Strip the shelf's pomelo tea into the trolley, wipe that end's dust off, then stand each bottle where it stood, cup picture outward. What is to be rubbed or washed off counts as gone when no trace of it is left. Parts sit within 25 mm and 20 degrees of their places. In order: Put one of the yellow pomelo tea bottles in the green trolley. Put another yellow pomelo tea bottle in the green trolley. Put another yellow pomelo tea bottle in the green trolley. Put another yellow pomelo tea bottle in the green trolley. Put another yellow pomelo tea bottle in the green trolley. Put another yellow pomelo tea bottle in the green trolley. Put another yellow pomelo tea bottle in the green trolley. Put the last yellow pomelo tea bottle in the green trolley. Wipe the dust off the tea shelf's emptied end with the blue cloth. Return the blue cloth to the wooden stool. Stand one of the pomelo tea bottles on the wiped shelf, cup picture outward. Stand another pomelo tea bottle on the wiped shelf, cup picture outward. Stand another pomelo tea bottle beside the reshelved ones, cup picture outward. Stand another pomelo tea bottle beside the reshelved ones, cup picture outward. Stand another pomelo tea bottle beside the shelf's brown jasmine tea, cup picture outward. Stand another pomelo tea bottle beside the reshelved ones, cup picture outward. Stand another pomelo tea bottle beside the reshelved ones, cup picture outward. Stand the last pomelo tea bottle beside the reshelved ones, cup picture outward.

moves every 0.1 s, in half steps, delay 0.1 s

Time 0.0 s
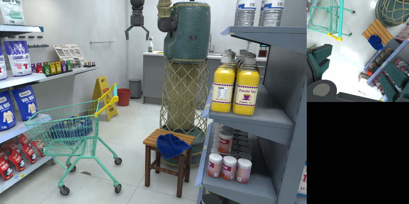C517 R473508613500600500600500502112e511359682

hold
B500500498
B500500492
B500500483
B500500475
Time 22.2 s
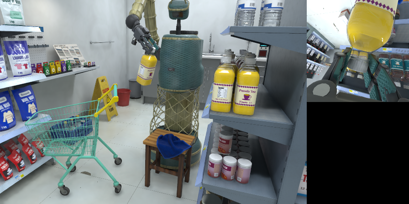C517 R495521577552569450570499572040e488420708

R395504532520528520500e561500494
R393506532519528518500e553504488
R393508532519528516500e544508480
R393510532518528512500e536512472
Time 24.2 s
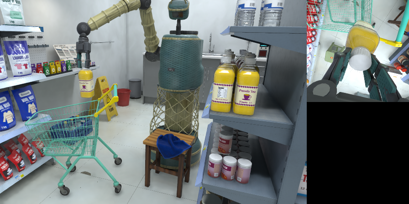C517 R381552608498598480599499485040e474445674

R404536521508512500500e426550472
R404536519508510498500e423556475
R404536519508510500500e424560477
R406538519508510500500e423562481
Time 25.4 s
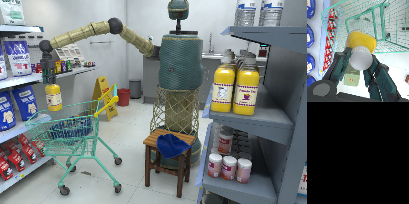C517 R321581618500600496594499467040e428488665

R474526505502502499500
R490516503e480526503
R498508501e490512503
R502498501e498502501
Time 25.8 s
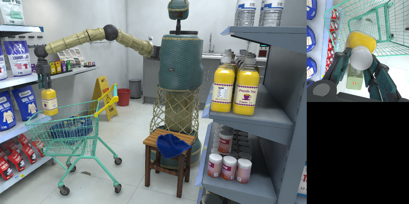C517 R314590619500600497594499465040e421497666

hold
R504488501
hold
R502490501502500501500
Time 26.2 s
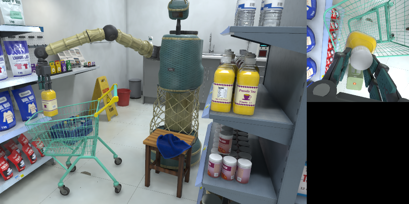C517 R314591619500600497594499465040e420498666

hold
R501494498502500499500
R500502494
R495520489502500499500
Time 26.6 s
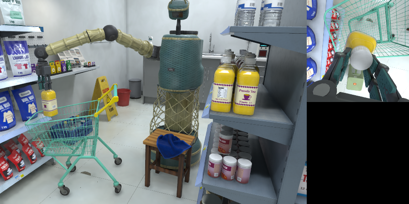C517 R314591619500600498594499465040e420499665

R489538480
R488558476e473564501
R491578482e475568500
R496588491e479568499
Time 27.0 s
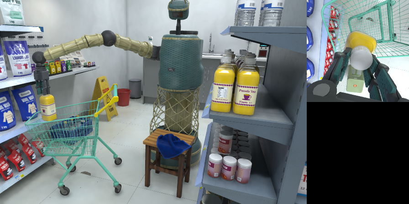C517 R311601615500600499594500465040e416509665

R499592496e484566500
R504592499e488560501
R504594501
R502594501
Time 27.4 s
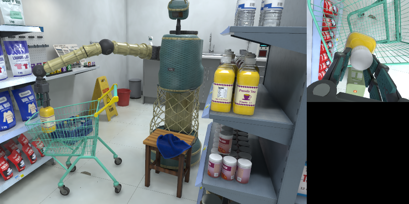C517 R310623613500600499594500465040e412524665

R502594501
R502586501
R502574501
R502556501
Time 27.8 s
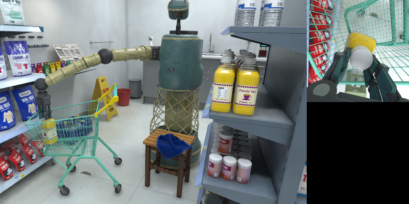C517 R310648613500600499594499465040e409546667

R502538501
R502522501
R502512501
R502504501
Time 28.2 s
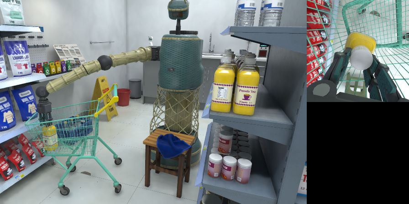C517 R310657614500600498594499465040e408553669

hold
hold
hold
R500508500498500501526
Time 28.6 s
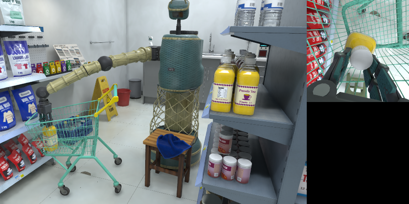C517 R311657614500600499594500465040e408554669

hold
R500506500500500500500
hold
hold
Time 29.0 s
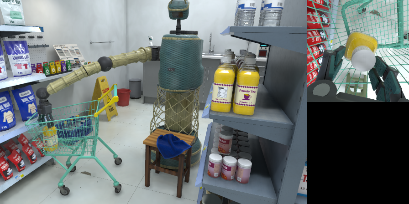C517 R310659613500600498594500465066e408555670

hold
R500492500
R502482501
R502460501e502454491
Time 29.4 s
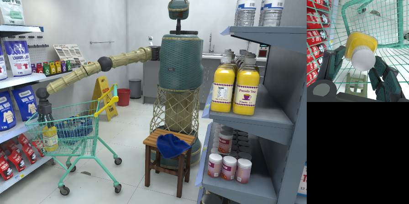C517 R310658614500600498594500465066e408554669

R502434499
R505412497
R513398495500498500500
R530396490498496501500
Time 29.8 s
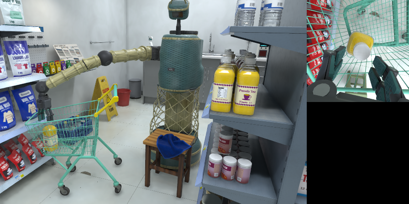C517 R311646613500600498594499465066e410541666

R552406484496492501500e552384468
R570418475495490503500e562384467
R581426470495490503500e569388472
R586432467494488502500
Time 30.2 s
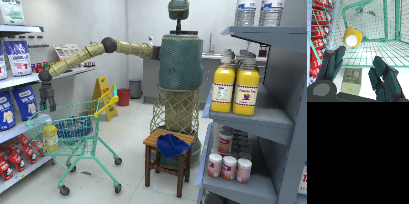C517 R323624609498600493596500471066e424510658

R588434467492486500500
R590436466492486500500
R590434466492486502500e567414497
R590434466492486502500e563418502
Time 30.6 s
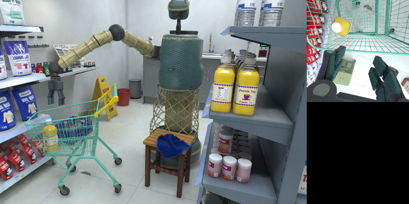C517 R339612603498599487598500479066e435495656

R589436468492486500500e560424507
R589438468492484500500e558428510
R589440468492484500500e555430514
R591438468491484498500e554434517
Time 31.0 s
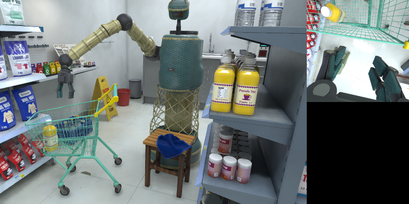C517 R361596595498598479600500492066e452473658

R591440468491482498500e551438522
R591442468489482499500e548440525
R591442468489482499500e546442527
R593442469489480499500e543446528
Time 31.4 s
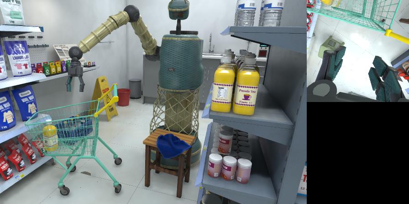C517 R379585589501596473600500503066e461463662

R593444469489478497500e537450532
R593446469489478497500e533452533
R593448469489476497500e527456532
R597450468488474495500e521460534
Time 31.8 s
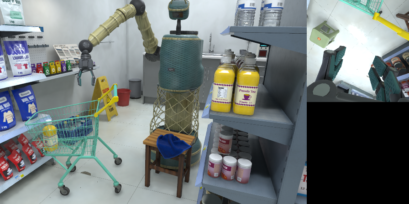C517 R399573582506594465598500518066e470451668

R598452470488474495500e517464533
R597454468488472495500e511466532
R600454470486470493500e502470532
R602460469485468491500e495476530
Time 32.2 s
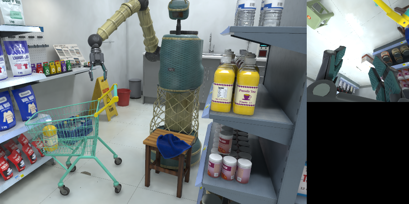C517 R423561575517589459592501540066e476441677

R600464472487466491500e488484524
R600466470487466489500e482488519
R602468469487466489500e479494516
R604470471486466487500
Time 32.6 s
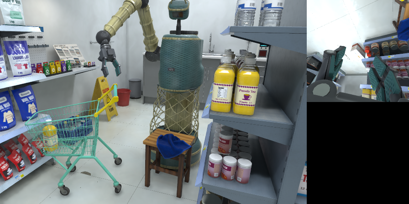C517 R445554568534584456579500561066e474438682

R603470469488468485500
R603468469488472485500e484504500
R603470469488476485500e483506498
R603470469488478485500e486510493
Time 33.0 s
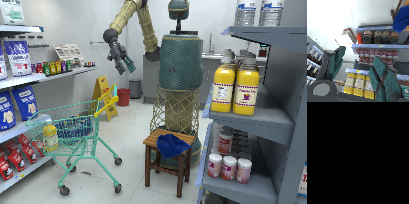C517 R465548562549577459565500576066e472439682

R603472467489480482500e488514487
R603474467489482482500e489516482
R603474467489482482500e491518482
R603472469489484482500e494520479
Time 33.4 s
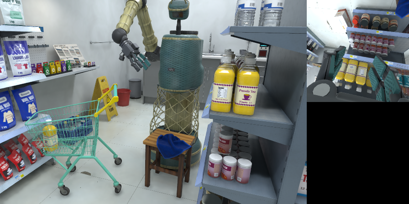C517 R488542555563567461552500585066e471441680

R603474467491486482500e498522476
R605474466491488480500e499524471
R605474466491490480500e501526471
R603474467491490480500e502528468
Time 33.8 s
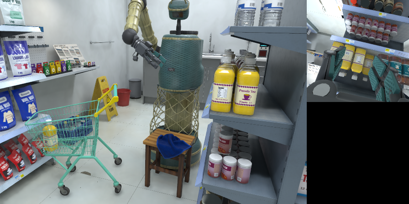C517 R514535548577554465542500591066e472446673

R602474465491492480500e506532467
R602476465492494479500e509534464
R602476465492494479500e511536464
R602476465492494479500e513538462
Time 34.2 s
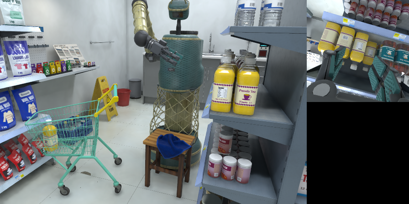C517 R534530541584542467537500593066e474451667

R602476465492496479500e517540461
R602476465493498481500e521540461
R602480465494498483500
R597484466494500485500
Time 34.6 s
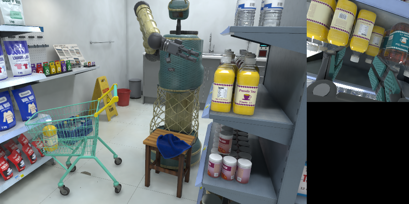C517 R560524533591527469532500595066e482461657

R587492469497500490500
R566496476498500494500e533528477
R543500484
R520500489
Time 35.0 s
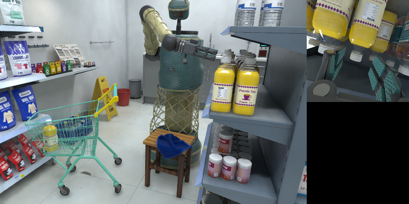C517 R576522528593522469531500595066e489466653

R507498494
hold
hold
hold
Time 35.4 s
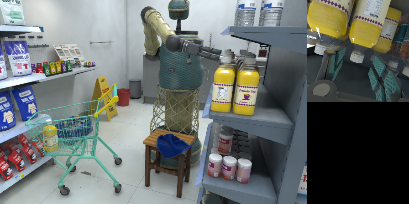C517 R579522526593521469532500595066e491467652

R508502498
R519502495
R535504491
R546504486
